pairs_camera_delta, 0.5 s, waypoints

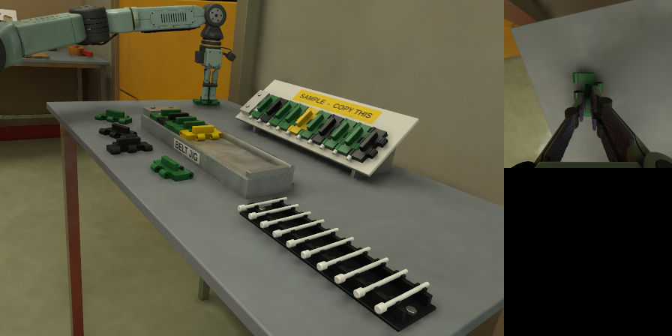R -146 -243 1317, -11 93 34, 42 35 -84, 9. Base. Camera 269, 11 -94 -34

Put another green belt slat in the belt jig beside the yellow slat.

position x=+14 y=-47 z=-69 rotation rx=+0.0 ry=-0.9 rz=-0.4 grip=-3 | base forward=+0 left=+0 turn_left=+0.0
